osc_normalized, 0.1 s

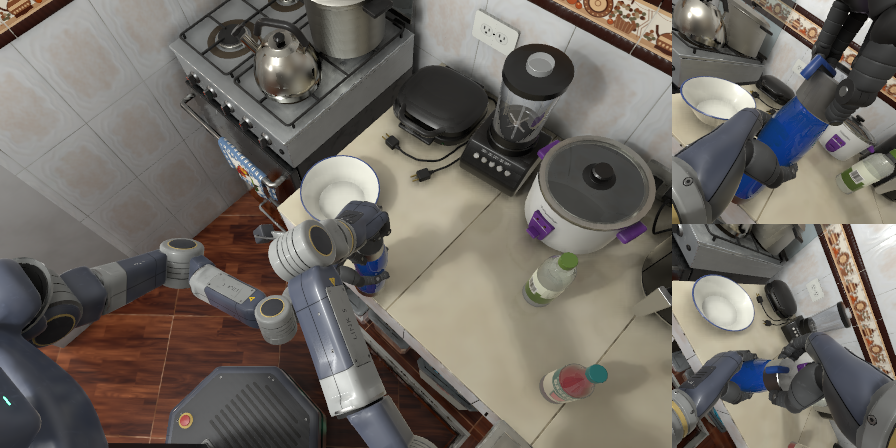R 551 -76 253, 12 -24 -96, 90 43 1, 45, tips 15 15 124, 24 76 125, 6 76 125, -10 43 56, -22 42 51. L 571 -89 140, 70 -61 -36, -66 -75 -2, 34, tips 15 -21 123, 21 -71 124, 3 -69 124, -12 -75 120, -28 -80 109. Camera 344 -324 1024, 23 37 -90, 71 -69 -10

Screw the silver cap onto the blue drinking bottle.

[0.004, -0.003, 0.002, 0.003, -0.007, -0.202, 0.36, 0.000, 0.025, -0.012, -0.005, -0.019, -0.006, 0.000, -0.012, -0.006, 0.000, 0.000, 0.000, 0.000, 0.000, 0.000, 0.005, 0.013, 0.002, -0.002, -0.001, 0.155, 0.60, 0.000, 0.000, 0.000, 0.000, 0.000, 0.000, 0.000, 0.000, 0.000, 0.000, 0.000, 0.000, 0.000, 0.000, 0.000]
